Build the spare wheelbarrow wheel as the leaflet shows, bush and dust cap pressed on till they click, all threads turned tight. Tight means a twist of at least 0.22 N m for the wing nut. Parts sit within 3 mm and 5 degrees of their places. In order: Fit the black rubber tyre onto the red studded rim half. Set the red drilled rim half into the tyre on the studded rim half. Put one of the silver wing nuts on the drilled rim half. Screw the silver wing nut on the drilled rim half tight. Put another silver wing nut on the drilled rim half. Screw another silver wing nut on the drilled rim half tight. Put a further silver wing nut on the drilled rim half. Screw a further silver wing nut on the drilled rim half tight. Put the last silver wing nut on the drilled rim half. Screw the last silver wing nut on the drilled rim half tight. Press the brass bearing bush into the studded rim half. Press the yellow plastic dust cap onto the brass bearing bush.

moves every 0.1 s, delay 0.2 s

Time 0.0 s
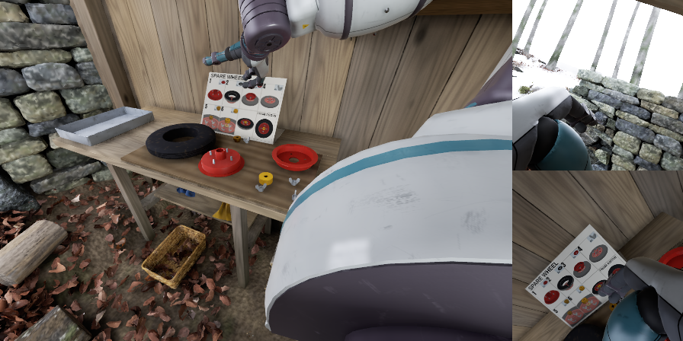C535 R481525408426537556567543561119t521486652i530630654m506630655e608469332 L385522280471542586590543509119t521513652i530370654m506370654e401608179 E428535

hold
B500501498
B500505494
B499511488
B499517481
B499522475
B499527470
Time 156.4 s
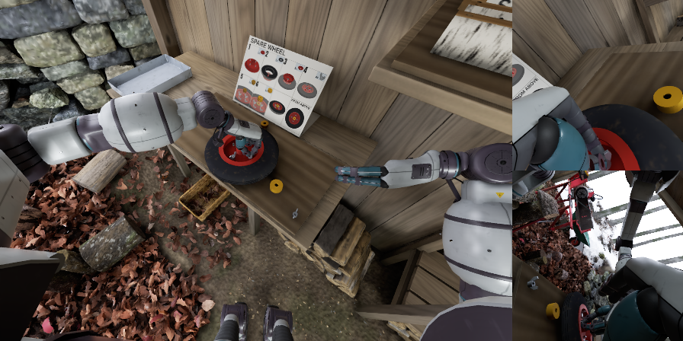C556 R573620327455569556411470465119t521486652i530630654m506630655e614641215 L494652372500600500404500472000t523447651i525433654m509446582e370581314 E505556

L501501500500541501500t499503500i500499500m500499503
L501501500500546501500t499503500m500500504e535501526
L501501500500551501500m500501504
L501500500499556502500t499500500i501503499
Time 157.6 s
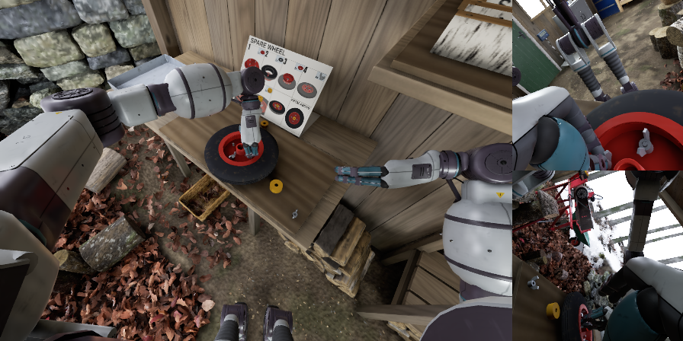C556 R573620327455569556411470465119t521486652i530630654m506630655e614641215 L494652371501600500486500599000t523448651i525434653m509445581e406577337 E505556

L500496500500488501500m500501504e489497497
L499490501500473500500i500499500m500501505e475497491
L499487501501457499500t499505501i500497501m500500507e460499482
L499487500501447499500i499497501m500499508e450501474
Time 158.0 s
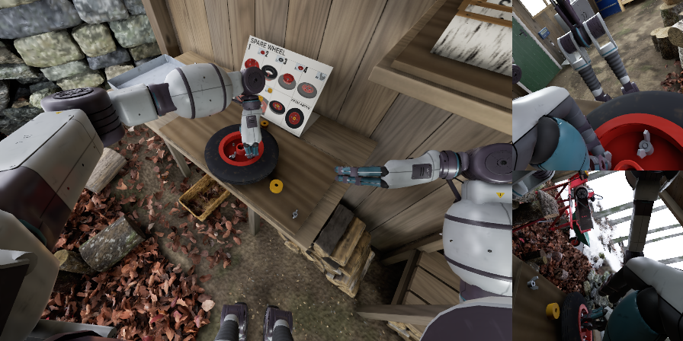C556 R573620327455569556411470465119t521486652i530630654m506630655e614641215 L494652371500600500480500598000t523450652i525431654m509445582e405577337 E505556

L498492500500443499500m500500507e448501470
L499496500500444498500e450500469
L500498501500450497500e457498472
L500499500501456497500
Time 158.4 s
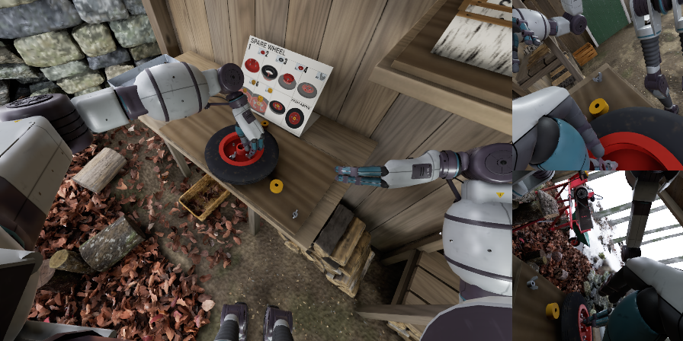C556 R573620327454569556411470465119t521486652i530630654m506630655e615641215 L494647371498600500422498563000t521454653i524428655m509445592e388576329 E505556

L500500500501460498500
L500499499501462498500
L500500499501463498500e483515478
L500500499501463498500e490537473
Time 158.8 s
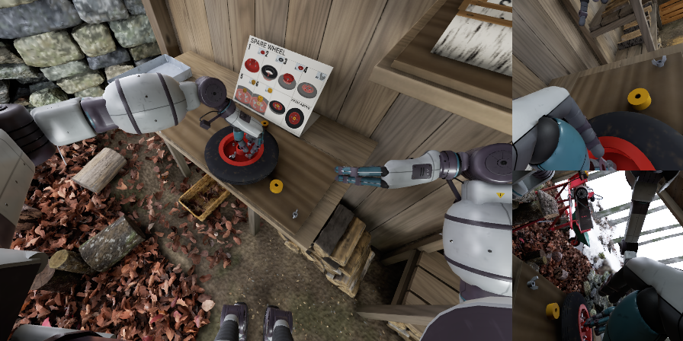C556 R573620327454569556411470465119t521486652i530630654m506630655e614641215 L494647371499600500400499502000t521455653i524428655m509446593e373575319 E505556

L499501499501462499500e496544474
L499500500501461500500
L500499501501460500500
L501499501501458500500
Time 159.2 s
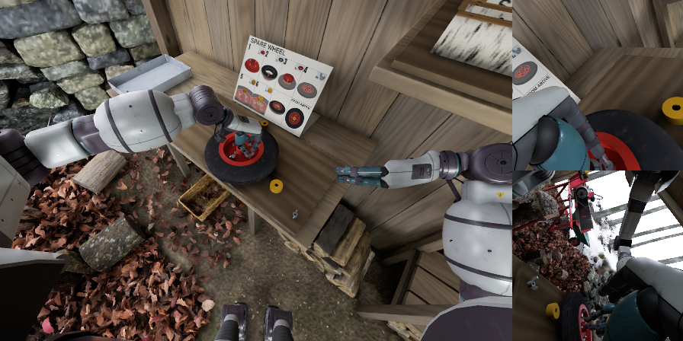C556 R573620327455569556411470465119t521486652i530630654m506630655e614641215 L494647371500600499413499452000t521455653i524428655m509446593e369585310 E505556

L501501500501453500500
L501500499502449500500
L500500500502444500500
L500502500501444501500e554537511
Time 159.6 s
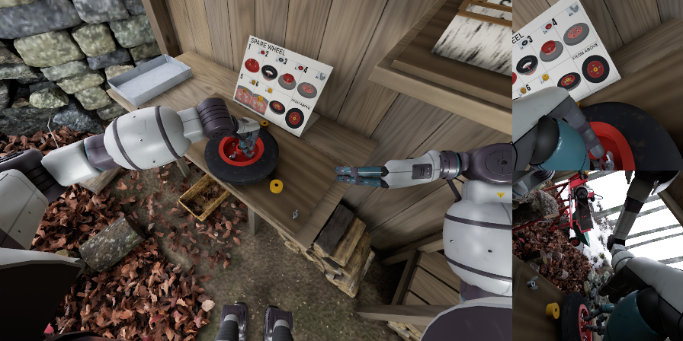C556 R573620327455569556411470465119t521486652i530630654m506630655e614641215 L494647371500600498456499410000t521455653i524428655m509446593e373597307 E505556

L501511500501450502500
L501517500501465502500
L500516499500494502500
L499506500501522502500e476486498
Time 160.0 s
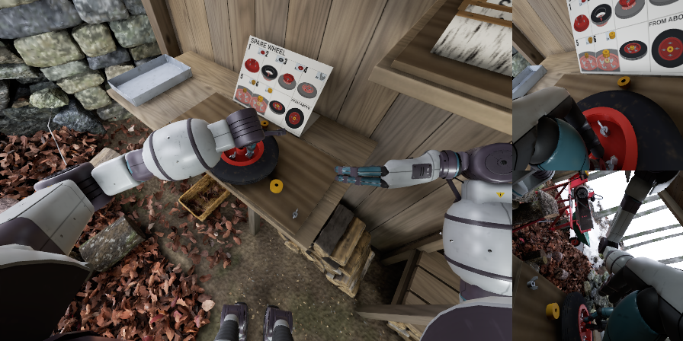C556 R573620327455569556411470465119t521486652i530630654m506630655e614641215 L493648372502600500529499404000t521455653i524428655m509446593e392612310 E505556

L498501500501543501500e454469495
L499501500500554500500
L500500500500556500500
L500500500500554499500e460461495
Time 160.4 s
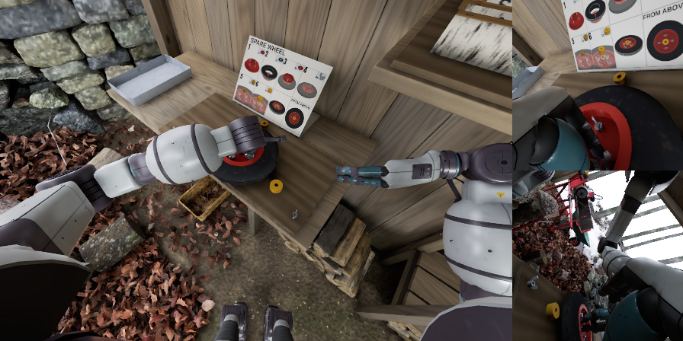C556 R573620327455569556411470465119t521486652i530630654m506630655e614641215 L494652371499600500510500401000t522455653i524428655m509446593e387609308 E505556

L500500500499548498500
L500499501499543498500t498499500i500503499
L500500501499540498500
L500500500499538499500
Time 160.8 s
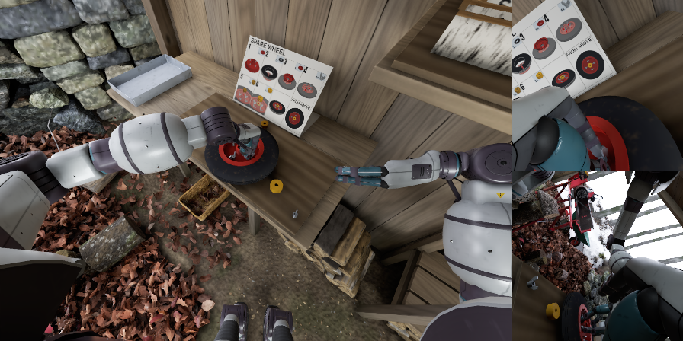C556 R573620327455569556411470465119t521486652i530630654m506630655e614641215 L494652371498600500440499420000t522456654i524426656m509446593e371594307 E505556

L500499500499537499500i501503499
L500500501499537499500t499499499i501504499
L500500501499537499500
L500500500499539500500t499498499i501504499
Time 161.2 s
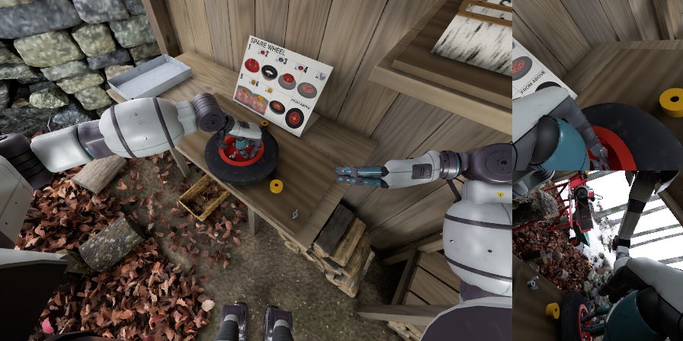C556 R573620327455569556411470465119t521486652i530630654m506630655e614641215 L494652371499600501407499463000t521456654i524427656m509446593e369585311 E505556

L501499500499540500500i501505498
L501500500499544501500
L500500500500550501500e540499529
L500500500500556501500
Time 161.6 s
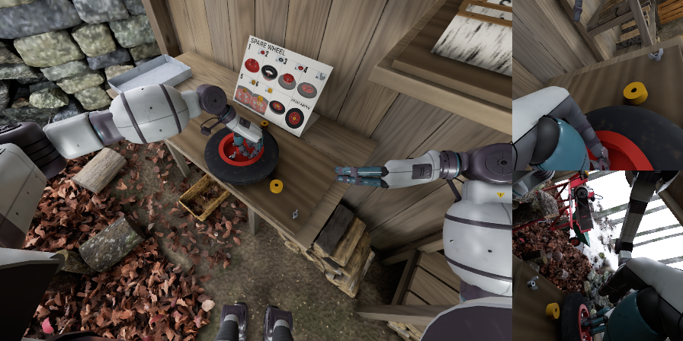C556 R573620327455569556411470465119t521486652i530630654m506630655e614641215 L494652371500600500403500525000t521456653i524428655m509446593e380584320 E505556

L500500500499559502500i500504499e552492534
L500500499499555502500
L500500500500546502500
L500497500500526502500
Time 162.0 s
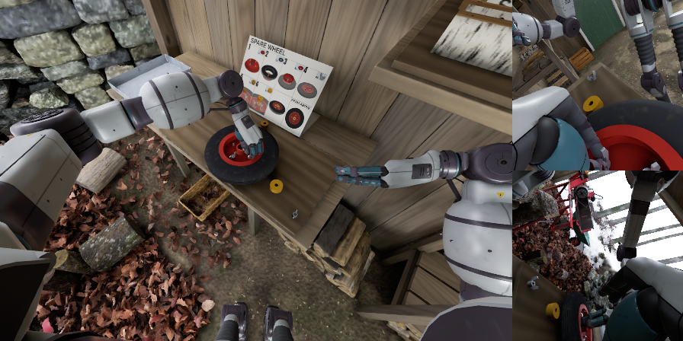C556 R573620327455570556411470465119t521486652i530630654m506630655e615641215 L494652371502600501441500581000t521455653i524428655m509446593e394583329 E505556

L500492500500497502500e501494502
L499488500500470502500i500503500e476497490
L499487500500452501500e459500479
L499491499500444499500t501500500i500499500e450503472
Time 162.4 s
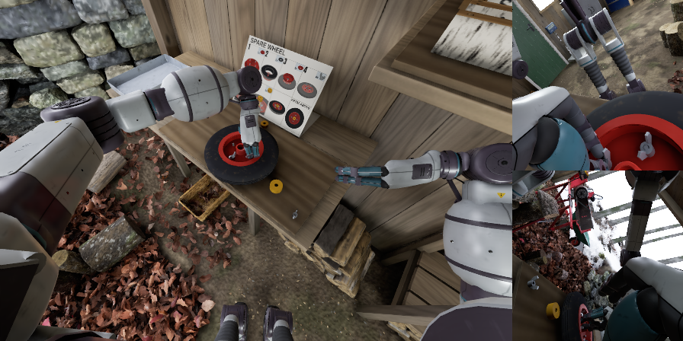C556 R573620327455569556411470465119t521486652i530630654m506630655e614641215 L494650371500600500469500595000t521455653i525431654m509446593e399580333 E505556

L499493500500442498500i500497500e447502468
L499497500500444498500e452501468
L500499500500450498500
L500499500501456498500
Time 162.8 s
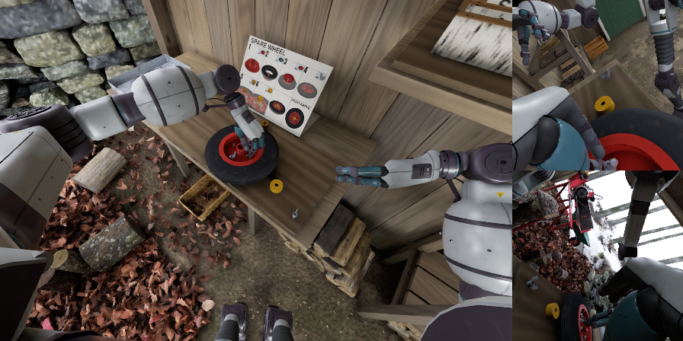C556 R573620327455569556411470465119t521486652i530630654m506630655e614641215 L494647371499600500416499555000t521455653i525431654m509446593e385581325 E505556

L500500500501459498500
L500500499501460498500e481515476
L500500499501461498500e489530474
L500501499501461499500
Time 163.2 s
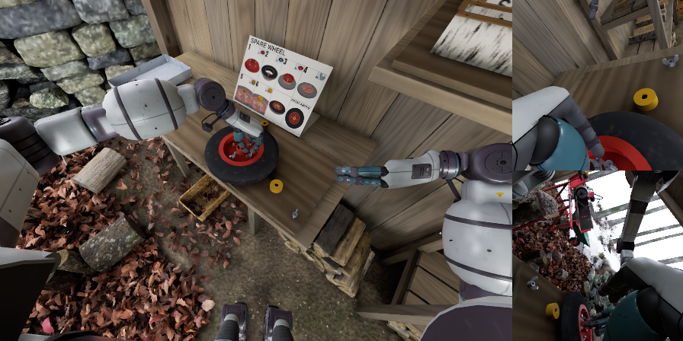C556 R573620327454569556411470465119t521486652i530630654m506630655e614641215 L494647372499600499400499492000t521455653i525429654m509446593e372580316 E505556

L499499500501460499500
L500498501502460499500
L501500500501458500500
L501500499501454500500
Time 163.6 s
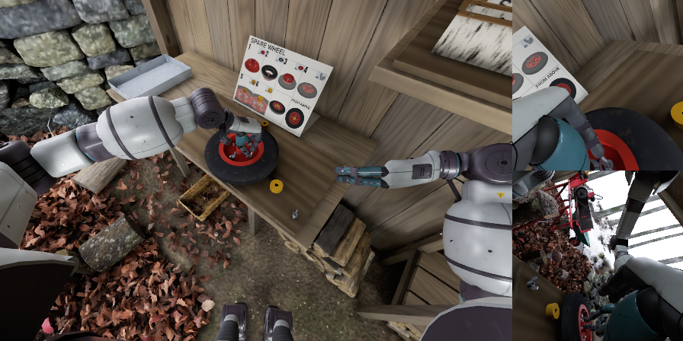C556 R573620327455569556411470465119t521486652i530630654m506630655e615641215 L494647371500600499420499441000t522455653i525429654m509446593e369590308 E505556

L501499500502449500500
L500500500502445500500
L501501500501443501500
L501510499501449501500e555535508
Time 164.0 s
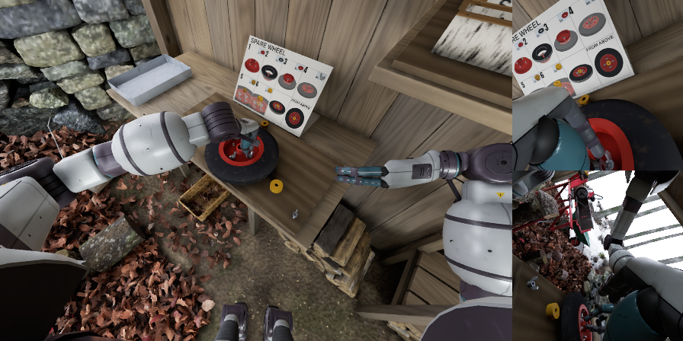C556 R573620327455569556411470465119t521486652i530630654m506630655e615641215 L493647371501600499471499404000t522455653i525429654m509446593e377603306 E505556

L502517499501462502500e543526504
L501516500501491502500e511508500
L500507500501520502500e480489497
L498501501501542501500e455473494
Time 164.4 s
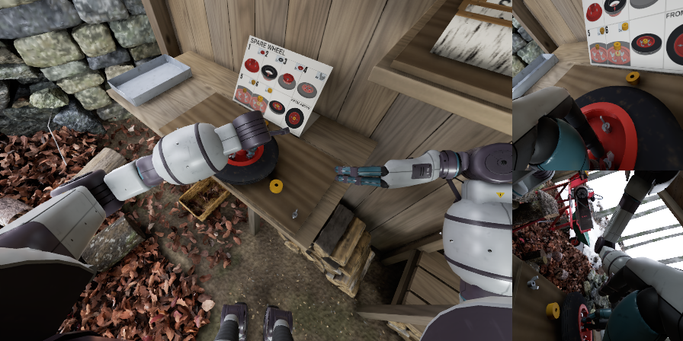C556 R573620327455569556411470465119t521486652i530630654m506630655e614641215 L493651371501600499539499408000t522455653i525429654m509446593e396617308 E505556

L499499500500553500500
L499500500500556499500t499500500i500501500e449461492
L500500500500554499500t498500500
L500500500500549498500i500502500
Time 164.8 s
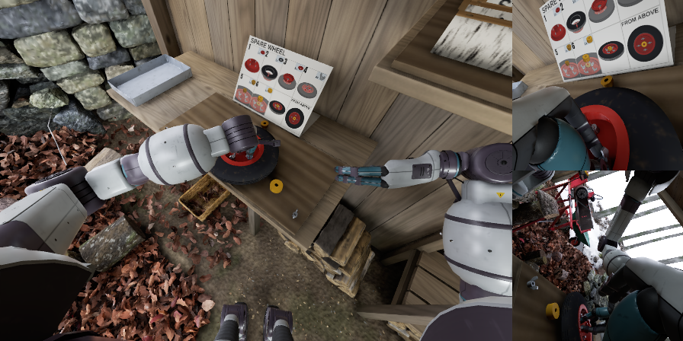C556 R573620327455569556411470465119t521486652i530630654m506630655e615641215 L494653371498600500492499400000t523456653i524427655m509446593e383609306 E505556

L500500500499543498500t498499500i500503500
L500500500499539498500t498498500
L500500501499538499500
L500500500499538499500i500504499
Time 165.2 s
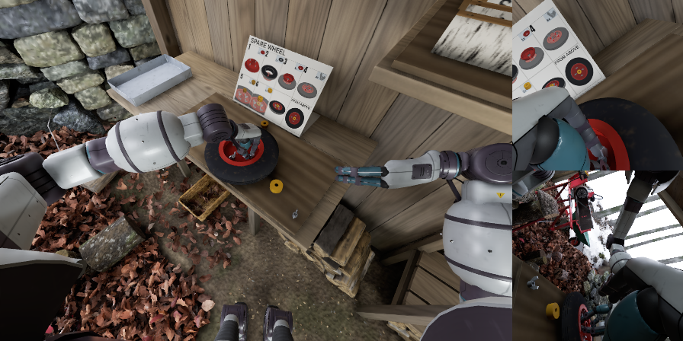C556 R573620327455569556411470465119t521486652i530630654m506630655e614641215 L494653371498600500430499429000t522456653i524426656m509446593e371594306 E505556

L500500500499538499500
L500500500499529499500i501505499
L500500500499515499500t499498499
L500500500i501505498
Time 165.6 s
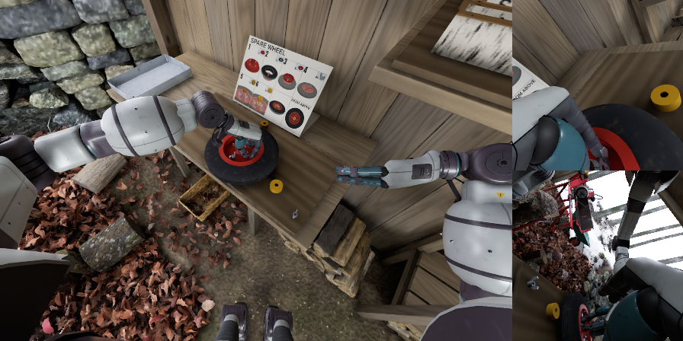C556 R573620327455569556411470465119t521486652i530630654m506630655e614641215 L494652371499600501403499475000t521456654i524427656m509446593e371586311 E505556

hold
hold
hold
L499499500500516500500
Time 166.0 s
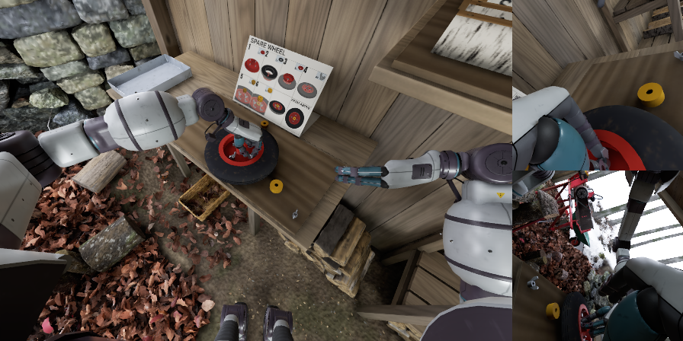C556 R573620327455569556411470465119t521486652i530630654m506630655e614641215 L494652371500600500401500488000t521456653i524428655m509446593e372586313 E505556

L499499500500532501500t500497499
L499500500500540501500
L500500500500545501500i500506498
L500500500499552501500
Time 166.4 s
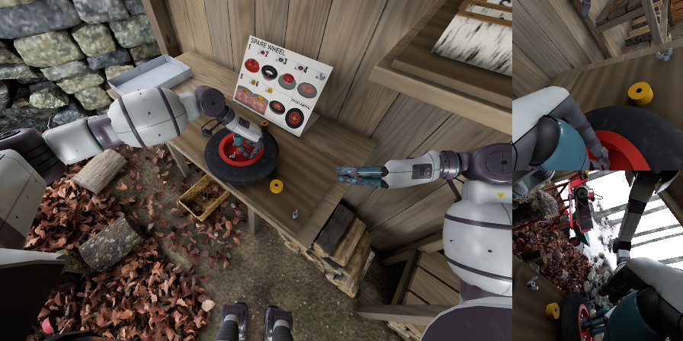C556 R573620327455569556411470465119t521486652i530630654m506630655e615641215 L494652371500600501400500510000t521455653i524427655m509446593e375586316 E505556

L500500500499557502500e549494534
L500500500500558502500t501500500i501506499
L499500500500552502500
L499500500500542502500e537489521
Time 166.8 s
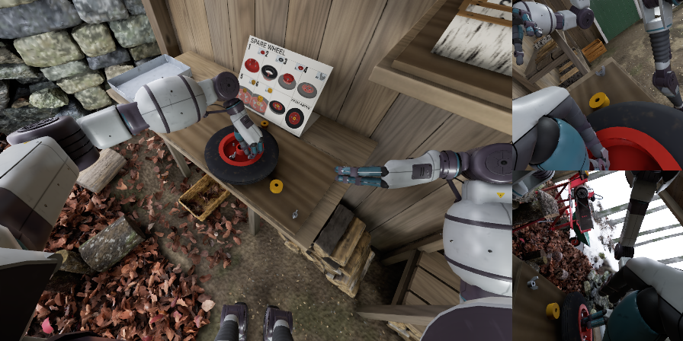C556 R573620327455570556411470465119t521486652i530630654m506630655e614641215 L494652371501600501439500579000t521454653i524429655m509446593e396585329 E505556

L499500500500526502500
hold
Li500503498
Lt499500500
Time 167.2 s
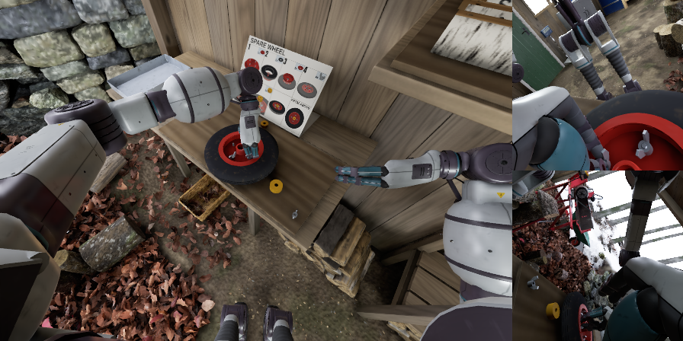C556 R573620327455569556411470465119t521486652i530630654m506630655e614641215 L493652371501600500486500599000t522455653i524430655m509446593e406583335 E505556

L499500501500499501500
L499495501500488501500
L500490501500474500500
L499487501501459500500i500502500e463502483
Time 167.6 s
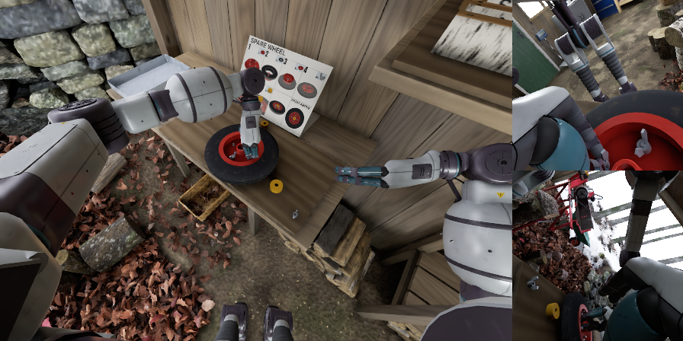C556 R573620327455569556411470465119t521486652i530630654m506630655e614641215 L494652371500600500486500599000t521455653i524429654m509446593e406583335 E505556

L498488500500447499500e452502475
L498491500500442499500i499498501e447503469
L499494500500442498500i499497501e448502466
L500499499500447498500e455501468
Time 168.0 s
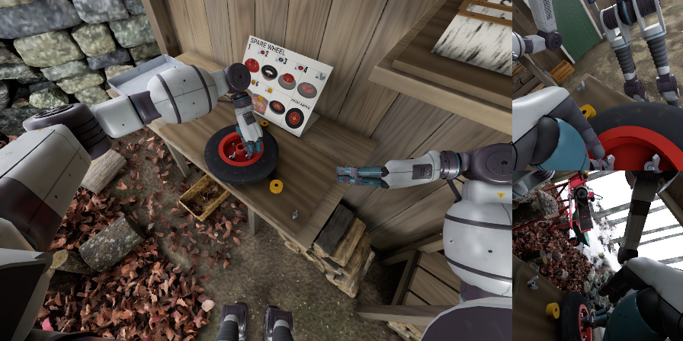C556 R573620327454569556411470465119t521486652i530630654m506630655e614641215 L493648371499600500430499572000t521455653i525431654m509446593e388583326 E505556

L500499500501453497500
L501499500501457498500
L501500499501458498500e478513474
L501499499501459498500e486530471
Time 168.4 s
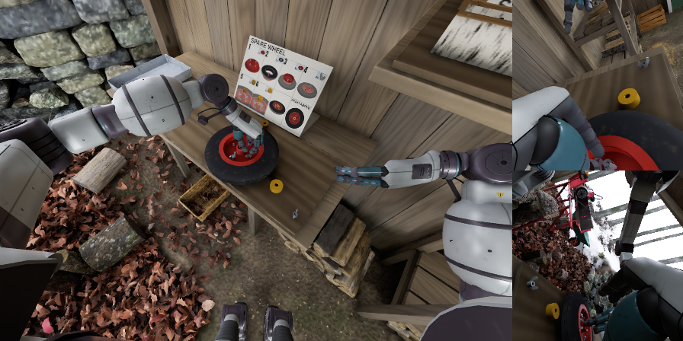C556 R573620327454569556411470465119t521486652i530630654m506630655e614641215 L493647372498600500401498516000t521455653i524429655m509446593e376583318 E505556

L500499499501460498500
L500499500501459499500
L500497501502459499500e502522485
L501500499502458499500
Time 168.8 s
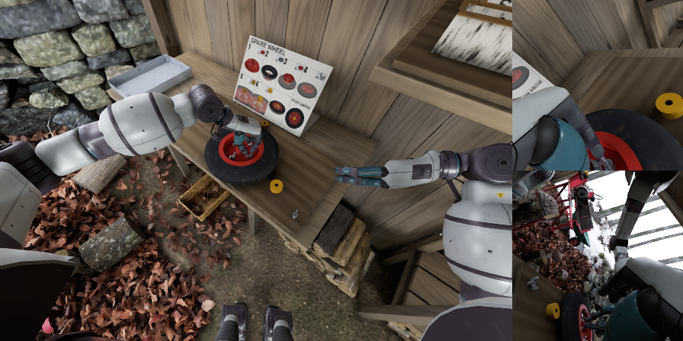C556 R573620327454569556411470465119t521486652i530630654m506630655e614641215 L493647371499600498409498459000t521455653i524429655m509446593e370591308 E505556

L501500499501454499500
L501499500501450500500
L501499500501446500500e540535505
L501499500502443500500
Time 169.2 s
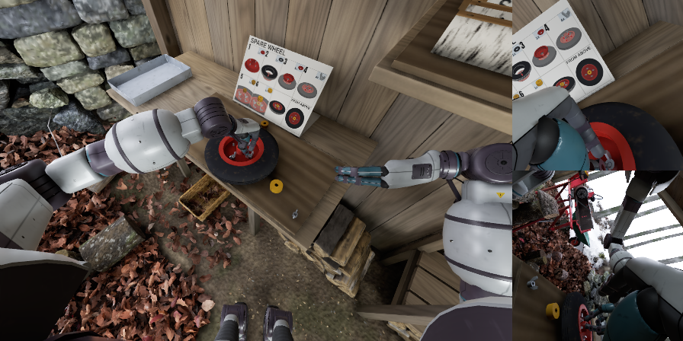C556 R573620327455569556411470465119t521486652i530630654m506630655e614641215 L493647371500600499448499414000t521455653i524429655m509446593e374602304 E505556

L501505500502447501500
L501516499501455501500e551532505
L501517499501479502500
L500510500501508502500
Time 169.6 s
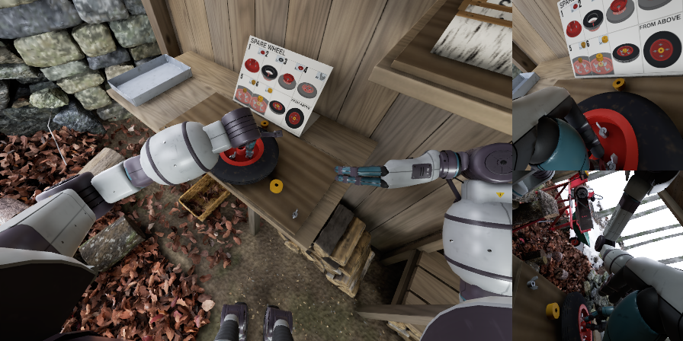C556 R573620327455569556411470465119t521486652i530630654m506630655e614641215 L493648372501600499522499402000t521455653i524429655m509446593e392616305 E505556

L499502501501534501500
L499501500500550500500e447466493
L499500500500556499500
L499500500500555499500
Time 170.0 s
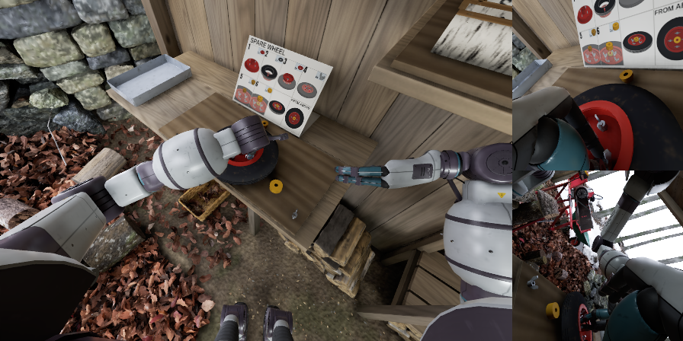C556 R573620327455569556411470465119t521486652i530630654m506630655e614641215 L493652371499600500520500402000t521455653i524429655m509446593e392617304 E505556

L499500501499551498500
L500499501499545498500e474464504
L500500501499541498500t498499500i500502499
L500500500499540498500
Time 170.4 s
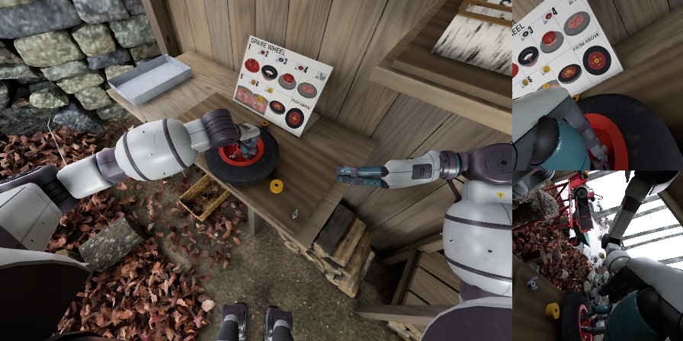C556 R573620327455569556411470465119t521486652i530630654m506630655e614641215 L493653371498600500439499421000t523456653i524427655m509446593e372598304 E505556

L500500500499539498500i501503499
L500499500499539499500
L501500500499539500500i501505499
L501500500499540500500t499499500
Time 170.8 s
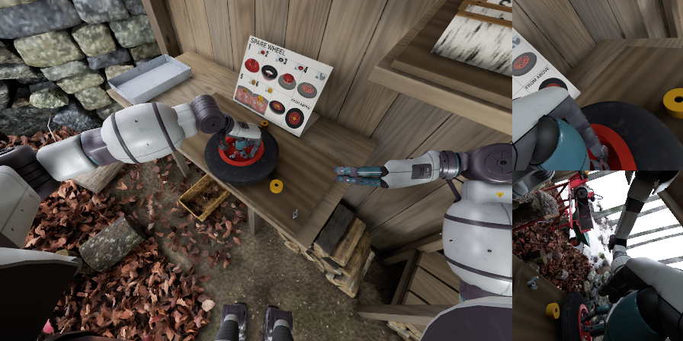C556 R573620327455569556411470465119t521486652i530630654m506630655e614641215 L493653371499600501409499459000t522456654i524426655m509446593e370591308 E505556

L501500499498542500500i501506499
L500500499499545500500t499498499
L500500499499550501500
L500500500499555501500t500499499i501505498
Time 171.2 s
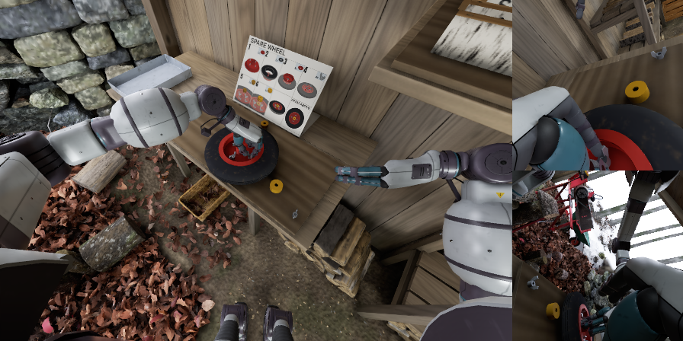C556 R573620327455569556411470465119t521486652i530630654m506630655e614641215 L493653371500600501401500515000t521456654i524427656m509446593e377588316 E505556

L500500500500558502500t501501500e551492535
L500500500500556502500i501505498e548483534
L500500501500547502500
L499497501500529502500i500504499e526486517
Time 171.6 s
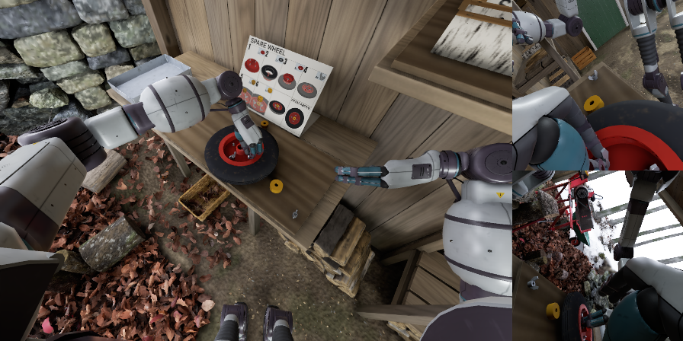C556 R573620327455570556411470465119t521486652i530630654m506630655e614641215 L494653371502600500439501579000t521454653i524429655m509446593e394588327 E505556

L499493501500499502500
L499488501501472501500e478504488
L498488500500453500500i500503500e460511477
L498490500500444500500i500499500e451509471
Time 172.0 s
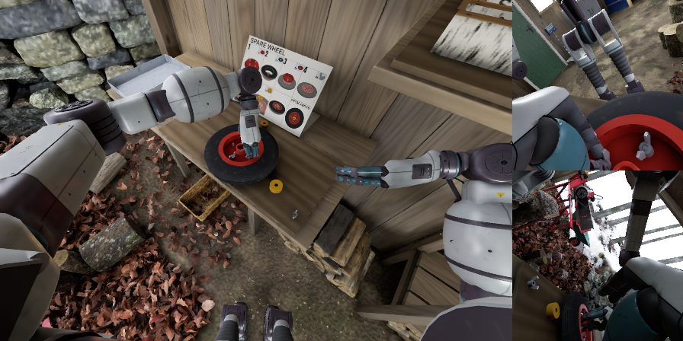C556 R573620327455569556411470465119t521486652i530630654m506630655e614641215 L494651371501600500475500597000t522456653i524430654m509446593e403583334 E505556

L498494501500441499500i499497501e448505467
L499497501501444498500i499496501e451502466
L500499500501449498500
L500499499501454498500i500499500
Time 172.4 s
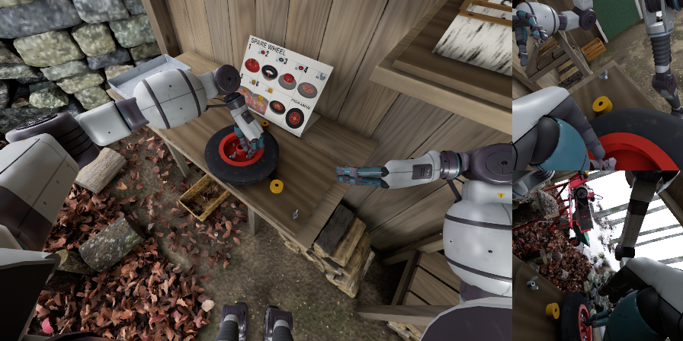C556 R573620327455569556411470465119t521486652i530630654m506630655e615641215 L494647371498600500417499556000t521456653i525431654m509446593e387585324 E505556

L500499500501457498500e474507474
L500500500501458498500e484526470
L501500500501459498500e491532471
L500500499502459499500
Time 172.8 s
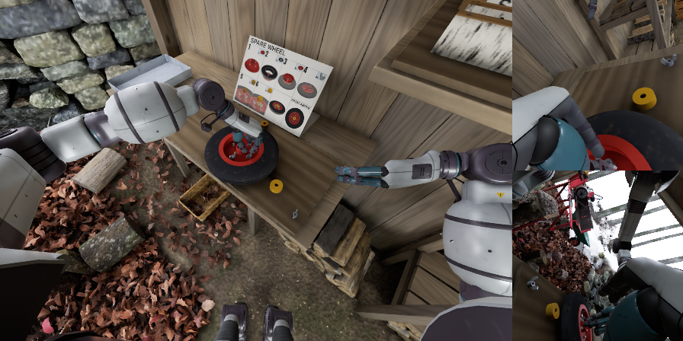C556 R573620327454569556411470465119t521486652i530630654m506630655e614641215 L493647371498600499400498493000t521456653i524429655m509446593e373586314 E505556

L500497500502459499500
L501499500502458499500
L501500500502456499500
L501499500502451500500
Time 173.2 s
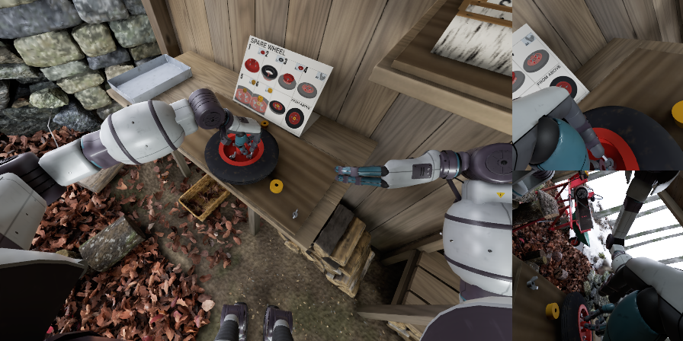C556 R573620327455569556411470465119t521486652i530630654m506630655e614641215 L493647371499600498421498439000t521456653i524429655m509446593e371597305 E505556

L501498500502446500500
L501498500502442500500
L501502500502444500500e557537508
L502512500502452501500
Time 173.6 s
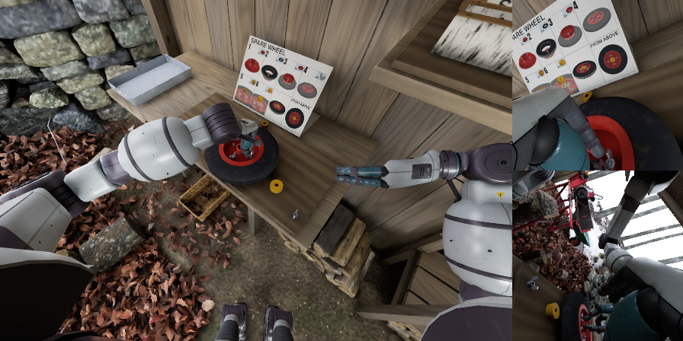C556 R573620327455569556411470465119t521486652i530630654m506630655e615641215 L493648371500600498476498403000t521455653i524429655m509446593e381610302 E505556

L501517500501470501500
L500512500501499501500
L499504501502527501500e469482497
L499500501501546501500e448468496
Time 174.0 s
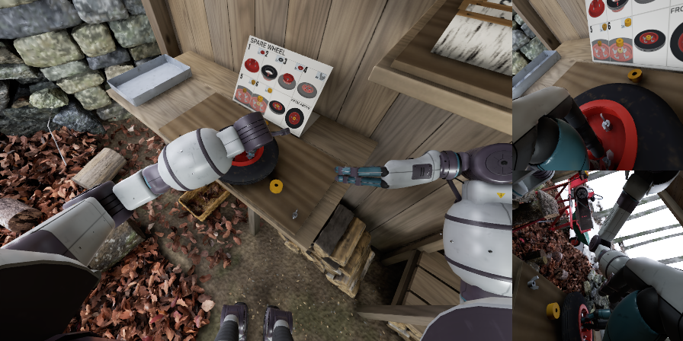C556 R573620327455569556411470465119t521486652i530630654m506630655e614641215 L493651370501600499540498408000t521455653i524429655m509446593e399623302 E505556

L499500501500555500500
L499500501500557499500
L500499501500555498500t498498500e456459499
L500499500500549498500
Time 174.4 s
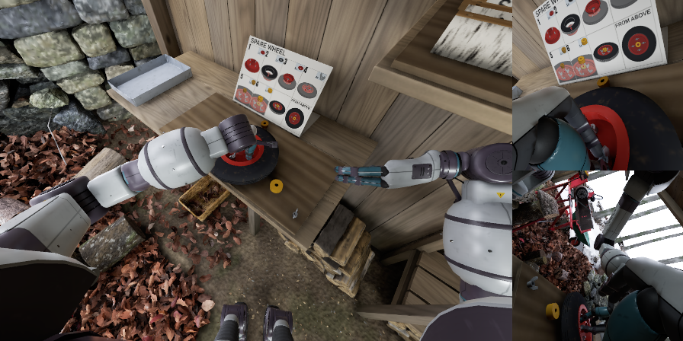C556 R573620327455569556411470465119t521486652i530630654m506630655e615641215 L493653371498600499486499401000t523456653i524428655m509446593e384613302 E505556

L500499500499544498500t498498500i500502500
L500500500499541498500
L500500501499540498500t498498499i500504499
L500500500499539498500
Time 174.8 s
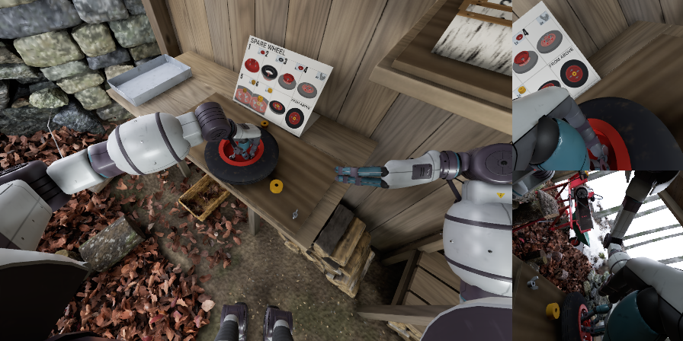C556 R573620327455569556411470465119t521486652i530630654m506630655e614641215 L493653371498600500425499434000t522456654i524426656m509446593e372599304 E505556

L501500500499539499500i501505498
L501500500499540499500
L501500500499541500500i501505499
L500500500499544501500t500499500i501505499
